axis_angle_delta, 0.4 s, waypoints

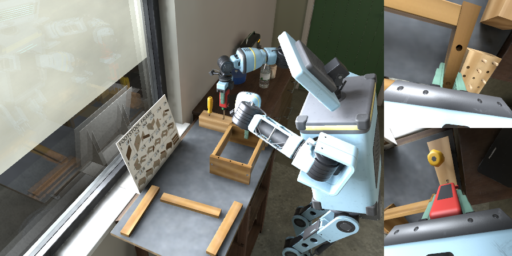R 596 -211 1050, 0 0 -100, 0 -100 0, 42. L 427 -119 927, 1 1 -100, 3 -100 -1, 18. Base. Camera 40 1221 2078, 37 -69 -62, -90 -44 -4

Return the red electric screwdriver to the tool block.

right position: 0.1 0.0 -3.7; rotation: 0.00 0.00 1.00 0.5; gripper: 3.2
left position: 0.1 0.0 -1.3; rotation: 0.99 0.12 -0.01 2.2; gripper: 0.0
